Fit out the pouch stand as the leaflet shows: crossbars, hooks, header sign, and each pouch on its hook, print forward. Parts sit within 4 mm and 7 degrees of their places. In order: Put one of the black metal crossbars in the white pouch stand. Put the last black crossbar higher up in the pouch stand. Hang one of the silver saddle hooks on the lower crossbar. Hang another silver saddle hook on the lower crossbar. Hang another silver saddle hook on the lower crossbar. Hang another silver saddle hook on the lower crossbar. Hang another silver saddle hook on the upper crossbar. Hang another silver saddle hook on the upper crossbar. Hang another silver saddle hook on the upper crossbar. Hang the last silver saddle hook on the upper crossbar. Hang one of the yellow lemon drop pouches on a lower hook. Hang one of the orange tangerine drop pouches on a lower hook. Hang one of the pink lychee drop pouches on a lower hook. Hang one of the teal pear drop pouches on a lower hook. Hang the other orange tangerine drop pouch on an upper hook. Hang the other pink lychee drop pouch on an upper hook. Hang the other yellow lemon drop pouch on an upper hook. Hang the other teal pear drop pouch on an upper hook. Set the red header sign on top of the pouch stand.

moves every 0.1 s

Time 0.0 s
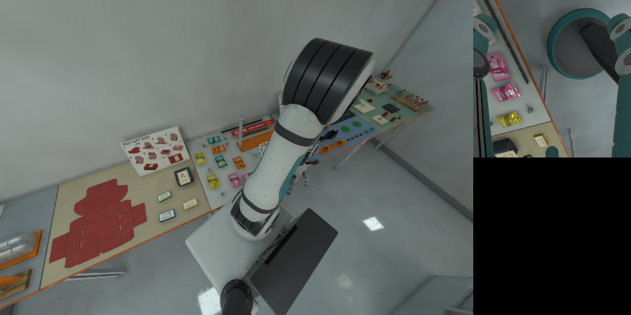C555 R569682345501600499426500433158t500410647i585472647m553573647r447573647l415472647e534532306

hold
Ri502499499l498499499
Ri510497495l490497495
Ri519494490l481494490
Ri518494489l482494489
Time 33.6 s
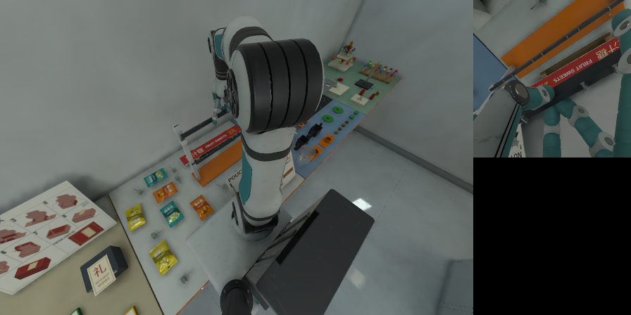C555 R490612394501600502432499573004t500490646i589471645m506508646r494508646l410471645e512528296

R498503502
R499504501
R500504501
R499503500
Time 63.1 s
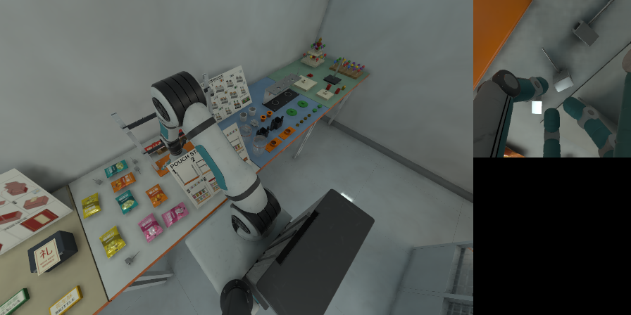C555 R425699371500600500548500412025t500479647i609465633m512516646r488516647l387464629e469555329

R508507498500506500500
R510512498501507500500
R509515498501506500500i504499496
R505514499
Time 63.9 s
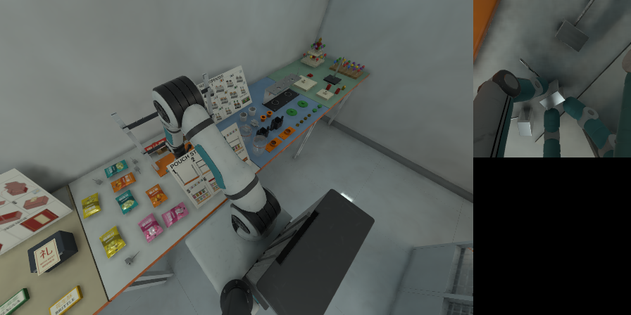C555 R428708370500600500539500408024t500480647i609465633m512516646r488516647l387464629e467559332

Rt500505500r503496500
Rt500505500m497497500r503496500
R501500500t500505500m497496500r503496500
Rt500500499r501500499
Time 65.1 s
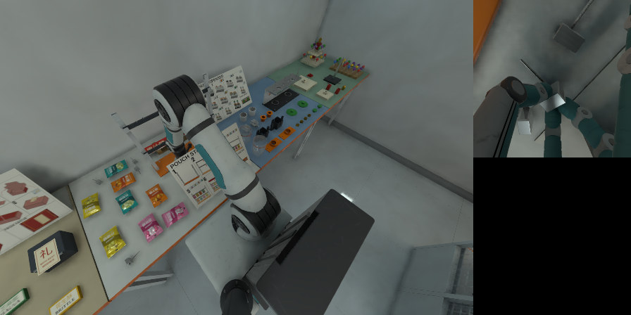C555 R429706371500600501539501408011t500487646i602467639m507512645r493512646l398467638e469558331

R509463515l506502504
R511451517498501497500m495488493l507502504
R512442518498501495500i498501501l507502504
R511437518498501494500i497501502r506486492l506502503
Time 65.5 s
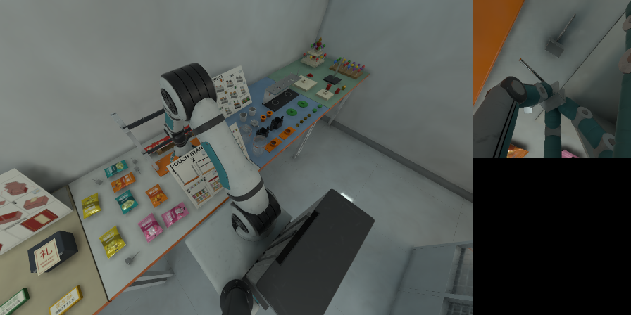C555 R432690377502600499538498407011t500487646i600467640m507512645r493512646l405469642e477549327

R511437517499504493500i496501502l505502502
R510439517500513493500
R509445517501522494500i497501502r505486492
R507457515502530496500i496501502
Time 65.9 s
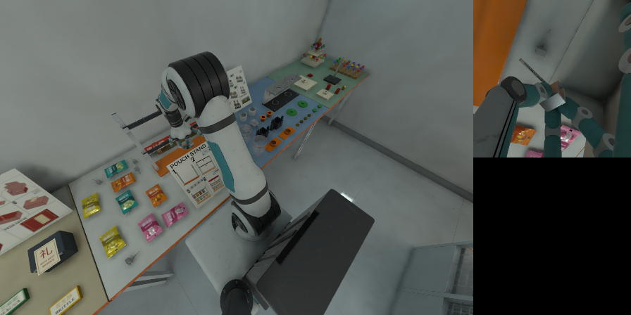C555 R437661386511599497520495402011t500487646i595469642m507512645r493512646l411471645e484542322

R505468513503536497500
R503476511504538497500t500517490i499501501
R503481510504538498500i498501501
R504485510504537499500
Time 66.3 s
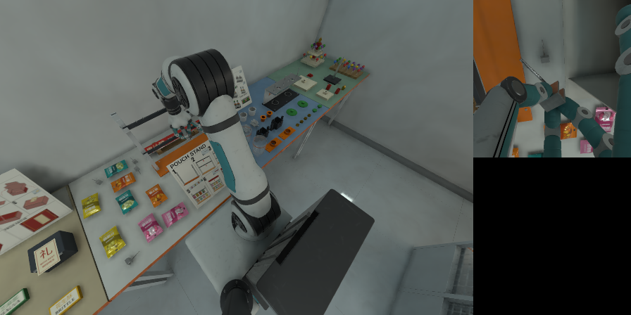C555 R438650391513599495466500406011t500486646i593470644m507512645r492511646l411471645e486541322

R504487510503537500500i500500499m496487493r505486492
R504490508503537501500i500500499
R503493508503538502500i498501500r504486492
R503495507502538503500
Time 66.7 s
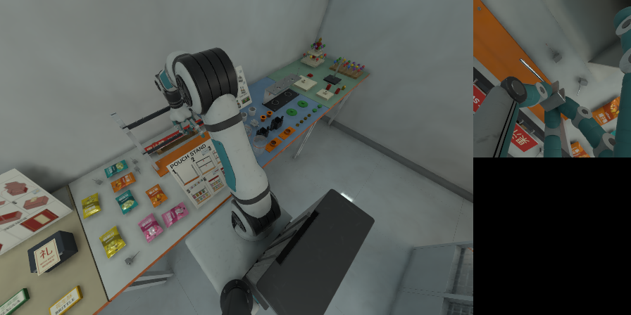C555 R439646395508599494421503439011t500486646i590471644m508512645r492511646l411471645e488541322

R504497507502537504500
R504499508502537505500
R504502508503537506500
R504505510503537506500
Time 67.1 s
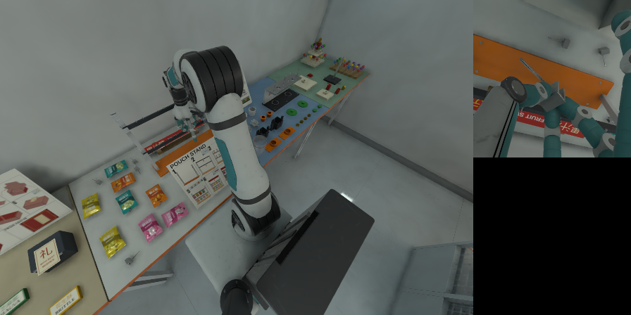C555 R440646398498600495401498490011t500486646i589471645m508511645r492511646l411471645e491540323

R504507511504537507500
R504512512505536508500
R503515515506536508500
R500517519507536509500
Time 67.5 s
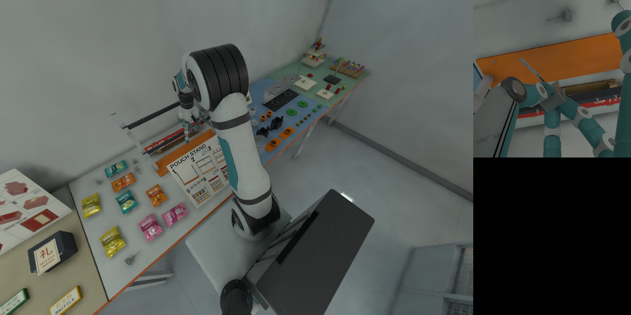C555 R441651404488599506411486543011t500486647i589471645m508511645r492511646l411471645e493540323

R496517521507532510500
R490513524506523508500m497487493r503486493
R485507524504514505500
R486503518
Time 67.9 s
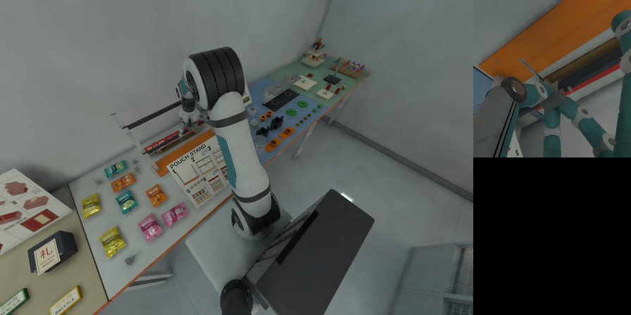C555 R436657415481596520434473570011t500486647i589471645m508511645r492511646l411471645e491543327

R492500510
R497498503
R500499500
hold
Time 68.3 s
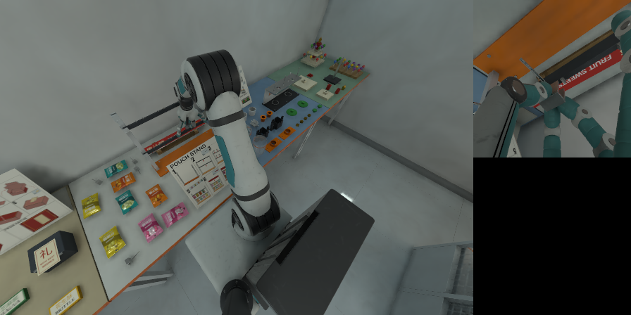C555 R434657417481596520434472570011t500486647i589471645m508511645r492511646l411471645e489544329

hold
R501499500501500500500t500516490m499488494r501487494
R501501500t500513492m500491496r500489495
R500504500502499499500t500512493m501492497r499491496
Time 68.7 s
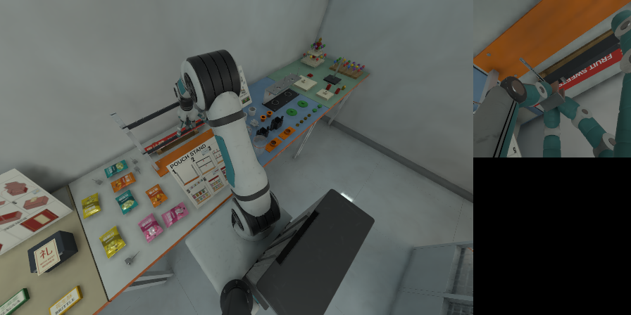C555 R434657418481596521434472570012t500486647i589471645m508511645r492511646l411471645e489544329

R500505501502498499500t500511494m502493498r498492497
R500504501502498499500t500510495m502494498r498493498
R501504501m502494498
R500503501500500500500m503494498r499494498
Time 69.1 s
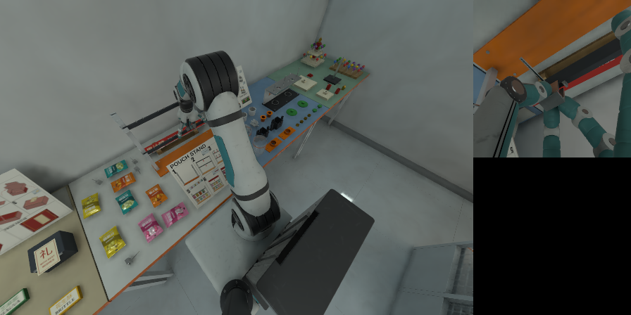C555 R434660418482596523432471567013t500485647i589471645m508512646r491511646l411471645e489545329

R499501502t500509495
R498499503
R498499503m502495498
R498499503
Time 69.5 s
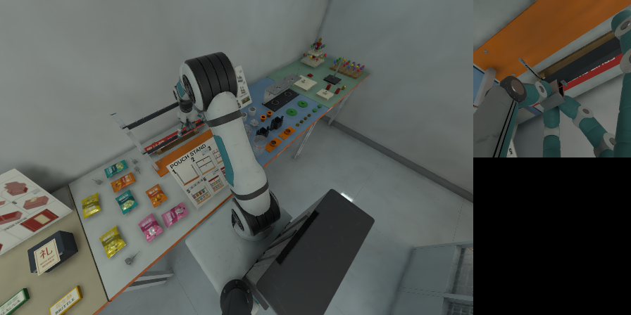C555 R433660419482596523432471568013t500485647i589471645m509512646r491511647l411471645e488546331

R498500503
R498502503r499494498
R499504502
R500504501m500494498
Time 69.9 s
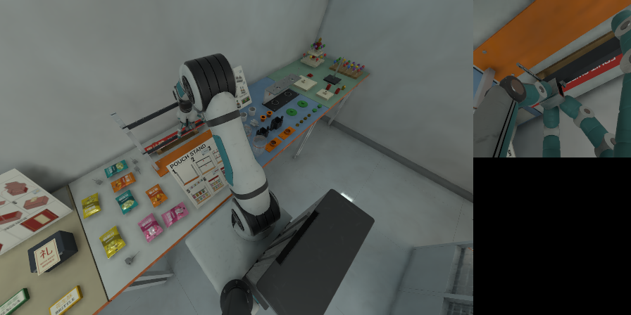C555 R432661420483596522432472568015t500486646i589471645m510513646r490512647l411471645e487547332

R500504500t500508496r501494497
R500505500
R500505500
R501505500
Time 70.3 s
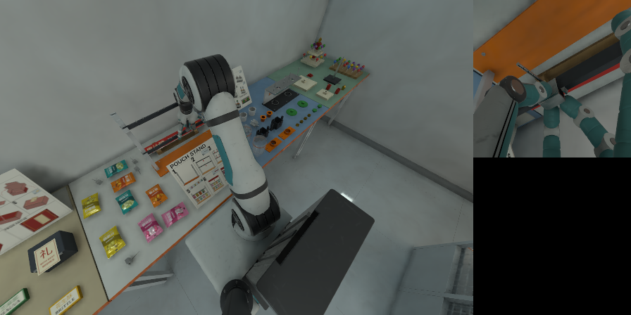C555 R432663420483596522432472568014t500486646i589471645m510513647r491512647l411471645e486548333

R501505500
R501504500m499494497
hold
hold
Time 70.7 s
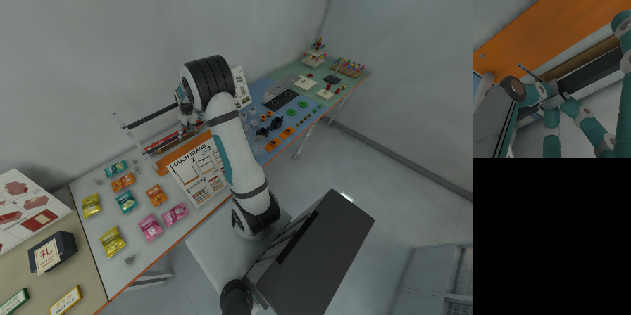C555 R432665420482596523432472568014t500486646i589471645m510513647r491512647l411471645e486548333

R501499500
hold
hold
hold
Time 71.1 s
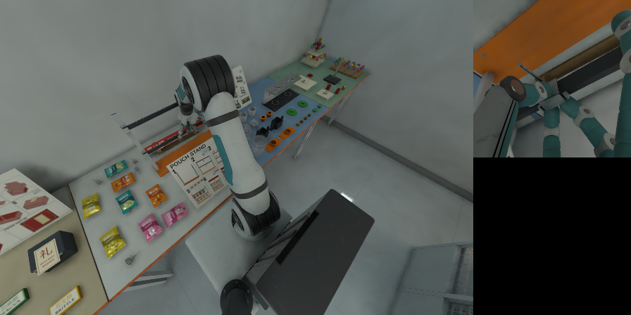C555 R432665420482596523432472568014t500486646i589471645m510513647r491512647l411471645e486548333

R501499500500500500500t500506497m499495497r502495497
Rt500503499m499498499r501498499
Rt500499500m501500500r499500500
Rm501500500r499500500
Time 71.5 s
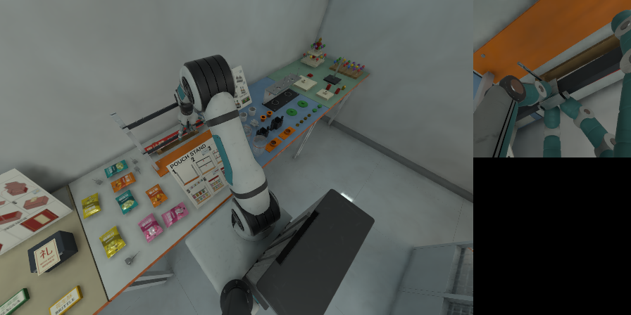C555 R432665420483596522432472568016t500484647i589471645m510514647r490513647l411471645e486548333

Rt500499500m501501500r499501500
Rm501501500r499501500
R501500499t500498500i503499499m502502500r498502500l497499499
Rt500496500m502503500r497503500
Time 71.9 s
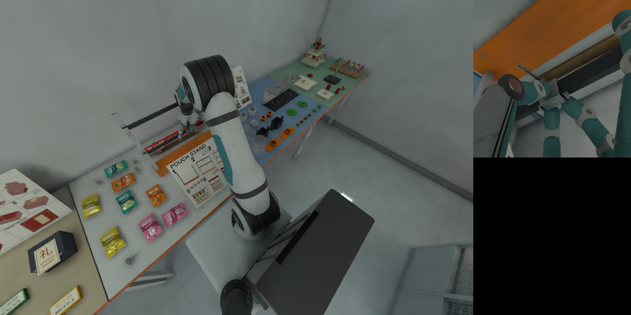C555 R432665420483596523432472568019t500484647i589471645m511515647r489514647l410471645e486548333

Rt500495500
Rt500495500m501501500
Rt500496500
R502496498m500499500
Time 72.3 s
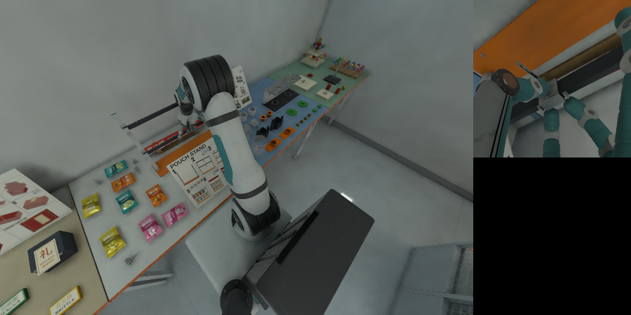C555 R432665420483596523432472568025t500480645i591471644m513517647r487517647l408470644e487548333

R503492497t500497501
R507485491500501501500t500499501
R511479483499504501500t500501501i505498497l495498497
R513474470496512500500t500502500i512496493r500500499l488496493
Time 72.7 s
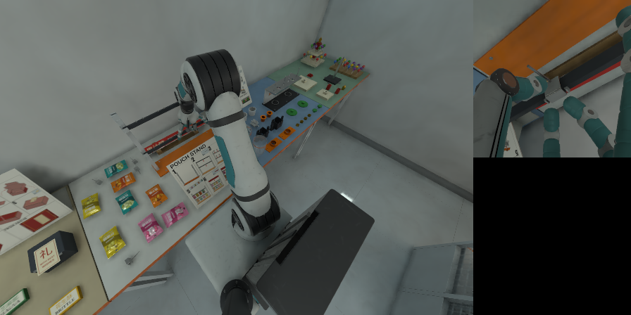C555 R436658414483596522436472571026t500479647i594470642m513516647r487517647l405469642e489544328

R511473459491521498500i513496492r501500499l485495490
R506473458488529497500i512496492l487496490
R500474465487533497500i510497492l491497493
R497477472488535497500i507497494l494498495
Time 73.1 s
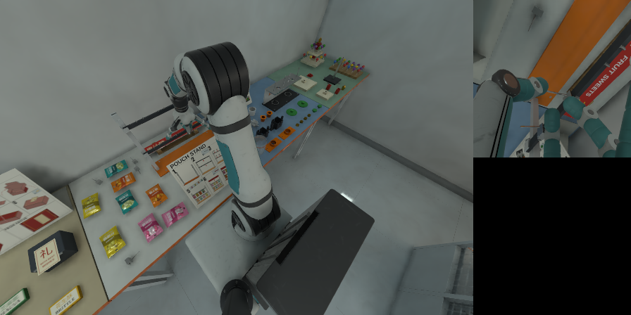C555 R437647398493599511472487595025t500480646i609465633m513516647r488517647l389464631e493537318

R496481477490536498500i505498496
R497486480491536500500l499500499
R497490483492536502500l497499497
R498494486493535504500
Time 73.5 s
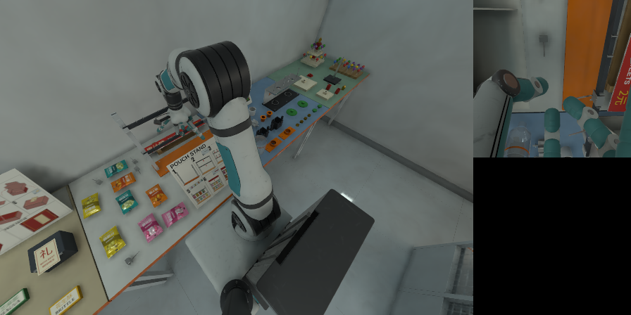C555 R436642390496600502525499597025t500480646i613463629m513516647r488517647l389464631e493536315

R498498487493535506500l497499497
R498500488492536506500
R498502490492536506500
R498503491493535506500
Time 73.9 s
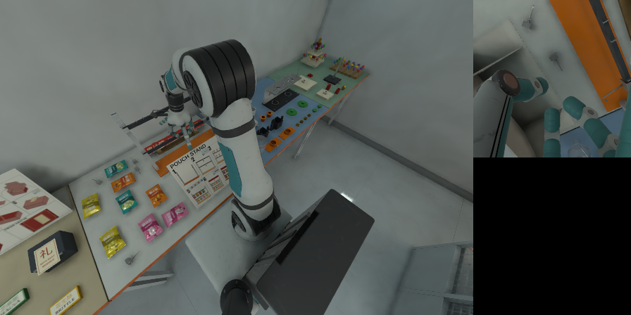C555 R434643385486599496570513570025t500480646i613463629m513516647r488517647l388464630e495535313

R497504490493535507500
R496505490493535507500
R496508491493535506500
R494512490495535506500
